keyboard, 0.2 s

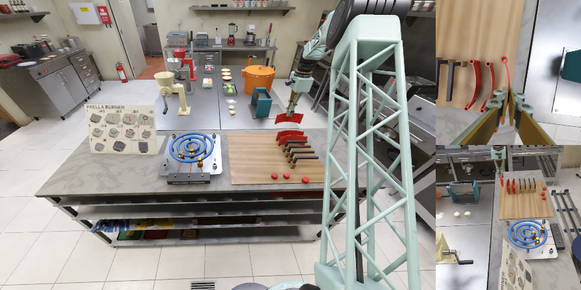R 463 547 924, 0 100 2, -3 -2 100, 3. Camera 726, 0 67 75, 100 0 0

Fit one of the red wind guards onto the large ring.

> a46 r4 s3 x3
